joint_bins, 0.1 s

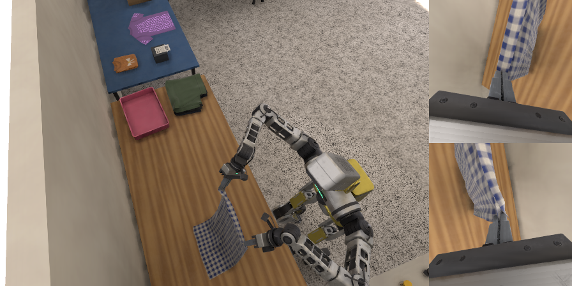R joints 128 46 -101 98 -83 63 -43, 542 -152 1160, 65 30 -70, 73 2 68, 2. L joints 125 42 -93 100 -90 70 -31, 529 119 1168, 67 -25 -70, -73 -3 -68, 2. Torso joints 346. Base. Camera 682 345 2393, -13 -51 -85, -94 33 -5

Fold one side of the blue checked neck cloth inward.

128 134 129 138 133 132 132 0 129 132 127 138 134 130 134 0 128 128 128 128
